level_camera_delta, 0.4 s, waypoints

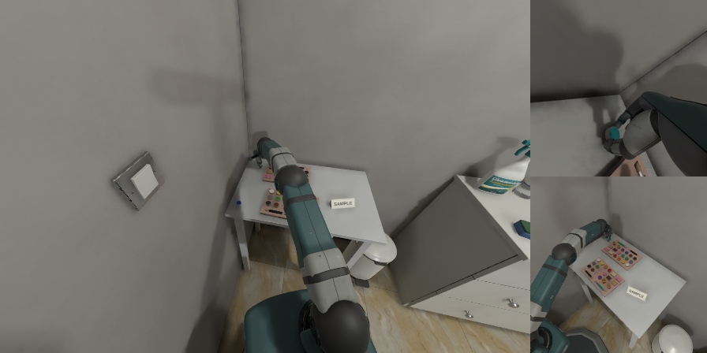R -35 670 824, 8 100 3, -33 0 94, 12, tips 15 27 124, 15 64 125, 7 44 73. Base. Camera 687, 0 68 73, 100 0 0

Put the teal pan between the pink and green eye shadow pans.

R502481495500500500488t501510498i501491498m500500496 B500500500
